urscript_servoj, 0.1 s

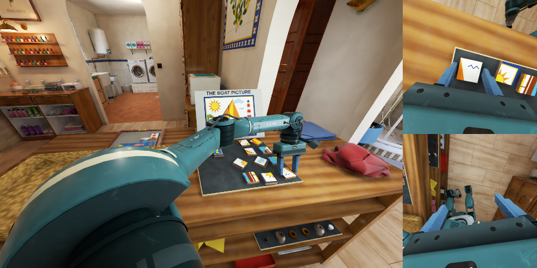R joints 161 36 -124 89 -37 107 -137, 357 -214 398, 0 0 -100, 0 -100 0, 110. L joints 84 28 -82 46 -79 91 -94, 599 222 32, -12 -30 -95, -93 37 0, 58. Torso joints 347. Base. Head 57 30. Camera 79 76 440, 47 73 -50, 84 -55 0
servoj([2.8167, 0.6352, -2.1723, 1.5601, -0.6533, 1.8658, -2.3842]) # right
rq_move(0) # right
servoj([1.4588, 0.4827, -1.4286, 0.7943, -1.3763, 1.5940, -1.6410]) # left
rq_move(120) # left
set_torso([0.347])
set_base([0.000, 0.000, 0.0000])
set_head([0.9942, 0.5230])

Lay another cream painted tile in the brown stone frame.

servoj([1.4593, 0.4820, -1.4286, 0.7926, -1.3763, 1.5946, -1.6418]) # left
rq_move(148) # left
set_base([0.000, 0.000, -0.0001])
